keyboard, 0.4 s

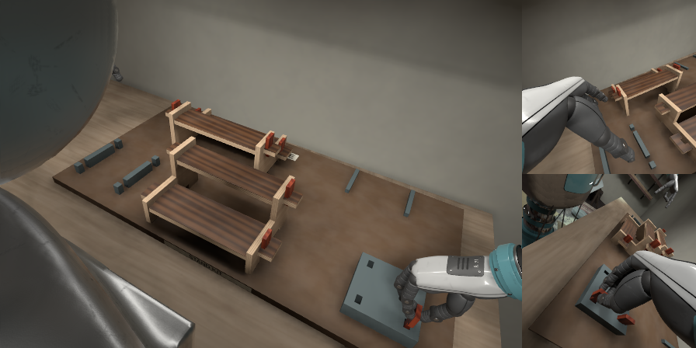R 272 454 234, 1 100 -1, -86 1 50, 3, tips 15 36 124, 22 54 125, 4 54 125. L -300 310 597, 41 89 -22, -46 -1 -89, 67, tips 15 9 124, 15 -102 125, 6 -43 74. Camera 547, 5 65 76, 100 -8 0

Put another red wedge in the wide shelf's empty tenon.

R> a57 r35 w31 x3
